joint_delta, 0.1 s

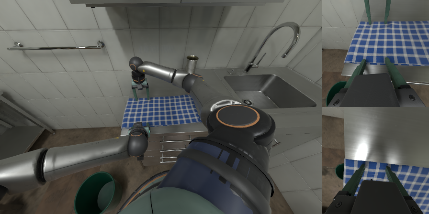R joints 63 47 -56 76 -111 98 -117, 515 -352 924, 1 -1 -100, -67 -75 0, 63. L joints 86 -14 -111 99 33 -68 98, 365 -210 927, 57 -45 -69, -60 -80 2, 57. Torso joints 380. Head -48 48. Camera 92 -58 1399, 45 -50 -74, -74 -67 0

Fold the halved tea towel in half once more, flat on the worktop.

R500499500498500499499500 L497499497497498502500500
